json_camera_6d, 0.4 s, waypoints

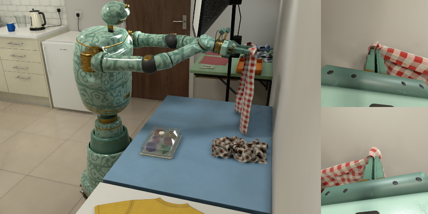R 414 -264 1492, 95 22 -20, -28 42 -87, 2. L 484 -322 1699, 99 6 11, 7 42 -90, 3. Base. Camera 1638, -2 -90 -43
{"right": {"position": [0.414, -0.264, 1.492], "rotation": [0.112, -0.880, -0.461, -0.277, 0.418, -0.865], "gripper": 0.002}, "left": {"position": [0.484, -0.322, 1.699], "rotation": [0.106, -0.903, -0.416, 0.075, 0.424, -0.902], "gripper": 0.003}, "base": [0.000, 0.000, 0.000]}

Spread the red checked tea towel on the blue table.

{"right": {"position": [0.407, -0.251, 1.468], "rotation": [0.113, -0.878, -0.465, -0.303, 0.415, -0.858], "gripper": 0.003}, "left": {"position": [0.478, -0.307, 1.673], "rotation": [0.108, -0.899, -0.424, 0.008, 0.427, -0.904], "gripper": 0.003}, "base": [0.001, 0.000, -0.001]}
